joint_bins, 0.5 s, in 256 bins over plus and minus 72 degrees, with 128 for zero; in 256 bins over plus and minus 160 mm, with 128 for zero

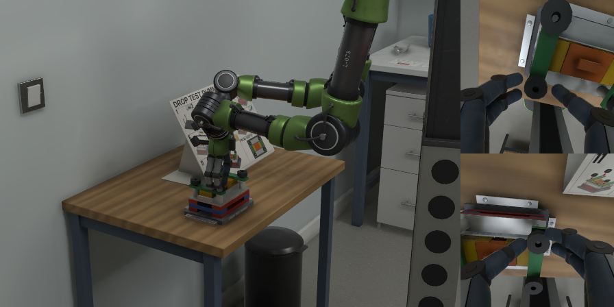R joints -9 6 89 37 -85 105, 507 -94 112, 0 -4 -100, -11 -99 4, 26, tips 0 -22 143, 12 18 145, -12 25 147. L joints -17 4 92 38 -89 100, 464 41 113, 1 3 -100, -14 -99 -3, 36, tips 0 27 146, 12 -26 146, -12 -27 147. Torso joints 822. Base. Camera -44 1783 848, 25 -91 -34, -96 -26 0

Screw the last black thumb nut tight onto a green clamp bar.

128 128 133 128 124 131 56 128 127 129 128 130 129 128 128 128 128 128 133 128 124 131 73 128 128 128 128 128 128 128 128 127 128 128 128 128
